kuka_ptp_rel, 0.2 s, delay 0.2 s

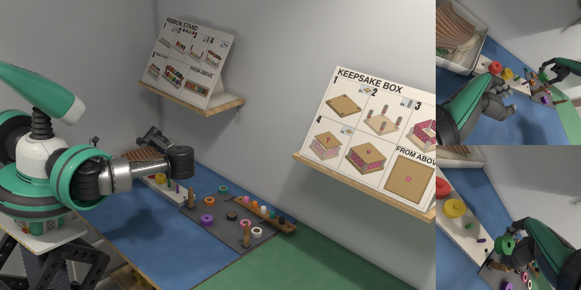R joints 96 29 -100 98 46 -81 65, 566 -88 138, 1 -31 -95, 100 7 -1, 41, tips 15 18 124, 24 73 125, 6 73 125, -11 42 56, -22 41 51. L joints 0 13 5 108 73 -63 29, 460 106 90, -6 -97 -24, -96 -1 26, 22, tips 15 -28 124, 21 -66 126, 4 -66 125, -13 -66 122, -27 -68 109. Torso joints 243. Base. Camera -641 -1279 1165, 68 56 -47, 64 -77 1

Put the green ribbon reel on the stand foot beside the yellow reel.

R: PTP_REL {A1 -2.06, A2 -5.22, A3 -0.29, A4 -5.27, A5 -1.09, A6 0.84, A7 0.34}
R: GRIP(26.3)
L: PTP_REL {A1 0.01, A2 -0.01, A3 -0.04, A4 0.06, A5 -0.07, A6 0.01, A7 0.07}
L: GRIP(22.3)
